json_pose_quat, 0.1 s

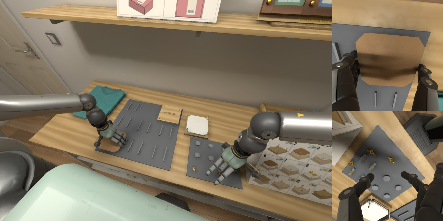R 389 -177 103, 1 -1 -100, -82 57 -1, 63, tips 0 -41 145, 23 102 129, 0 39 147, -23 101 131. L 352 442 23, 0 -1 -100, -8 100 -1, 126, tips 0 79 143, 23 -73 146, 0 -72 146, -23 -72 146. Base. Head 19 49. Camera 128 27 691, 62 21 -75, 32 -95 0
{"right": {"position": [0.389, -0.177, 0.103], "rotation": [0.000, -0.461, 0.887, -0.007], "gripper": 0.063, "thumb": [0.000, -0.041, 0.145], "index": [0.023, 0.102, 0.129], "middle": [0.000, 0.039, 0.147], "ring": [-0.023, 0.101, 0.131]}, "left": {"position": [0.352, 0.442, 0.023], "rotation": [0.001, -0.040, 0.999, -0.003], "gripper": 0.126, "thumb": [0.000, 0.079, 0.143], "index": [0.023, -0.073, 0.146], "middle": [0.000, -0.072, 0.146], "ring": [-0.023, -0.072, 0.146]}, "base": [0.000, 0.000, 0.000], "head": [0.329, 0.850]}

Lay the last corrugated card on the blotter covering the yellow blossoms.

{"right": {"rotation": [0.000, -0.461, 0.887, -0.006], "thumb": [0.000, -0.042, 0.145], "index": [0.023, 0.102, 0.130], "ring": [-0.023, 0.104, 0.128]}, "left": {"position": [0.353, 0.442, 0.024], "gripper": 0.118, "thumb": [0.000, 0.072, 0.146], "index": [0.023, -0.070, 0.147], "middle": [0.000, -0.072, 0.147], "ring": [-0.023, -0.071, 0.147]}}
